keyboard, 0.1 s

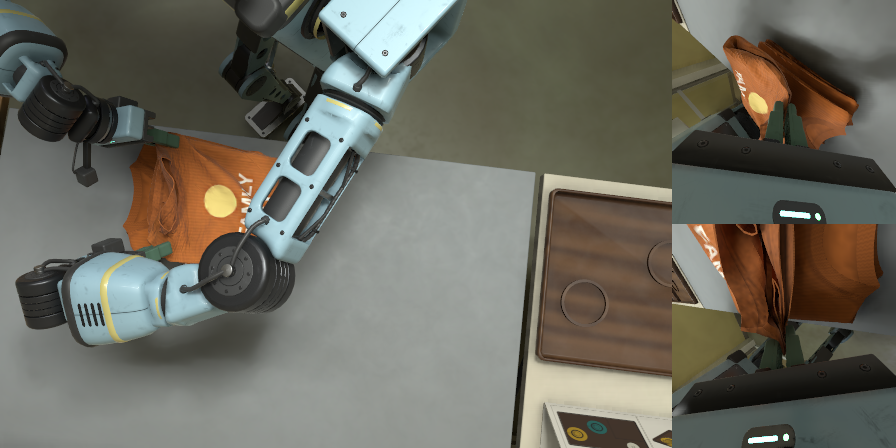R -274 1074 261, 59 81 -3, -81 59 5, 7. L -281 1077 81, 56 74 38, -81 58 6, 5. Base. Camera 2002, 0 99 11, 100 0 0

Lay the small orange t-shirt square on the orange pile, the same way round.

R> a4 f5 x1 L> a4 f5 x5
